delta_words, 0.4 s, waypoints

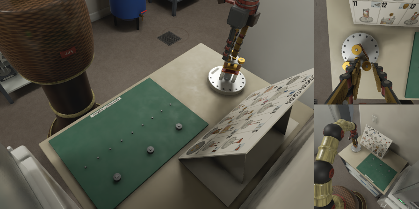R 268 510 652, 0 100 0, -67 -1 -74, 29. Base. Camera 666, 2 78 63, 100 -2 0

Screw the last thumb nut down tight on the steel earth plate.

R right 1 down 4 tipaway 1 ccw 52 B501500500
